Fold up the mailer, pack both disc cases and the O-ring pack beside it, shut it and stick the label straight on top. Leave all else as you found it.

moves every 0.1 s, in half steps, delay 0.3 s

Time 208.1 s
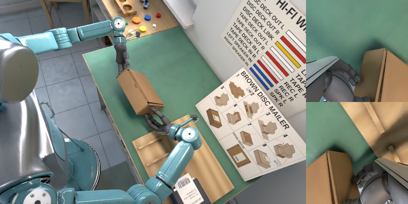C563 R524694334432498573482597486039t516519625i521573625m504574625e513670247 L494694387528498404521403508038t516480624i521427626m504426625e417676411

R505496516504498491500t502497500i500500501 L515498494507502492500t503504501
R513492523509498483500 L525496499512502484500t504505501m500500499
R520490527512498477500t502498500i500500501 L534494506515502478500t505505501
R526490529516498472500 L537494509517502474500t505506501
R530492531517498469500t502497500 L540494509516500472500
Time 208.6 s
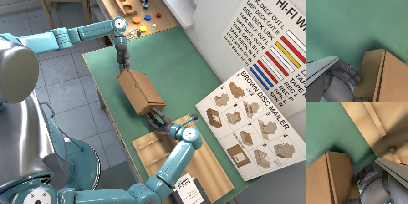C563 R526695335432500573488599489040t515519625i521574626m504574625e514670248 L497694388527500404515401505037t512478624i521426625m504426626e418676411

R530492531517498469500 L542494508518500471500t505505501i501499500
R530494531517500469500 L542496508518500471500t505505501
R529494530516500472500i500499499 L540498509516502472500t505505501
R524496530516498475500 L536498507516502475500t505505501
R519498526511498480500 L533500504514500480500t505505501
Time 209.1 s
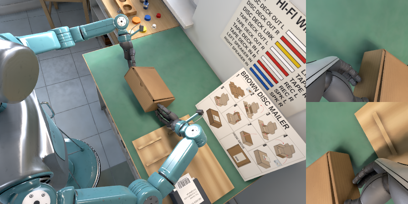C563 R535694340432507573511599501039t515520624i521574626m504574625e514668251 L505694393528506404493401492038t514479624i521427625m504426625e421674411

R513498523507500484500 L526500501510500485500
R505496516504500491500 L516498495
hold
hold
Rt504498501 Lt504502500
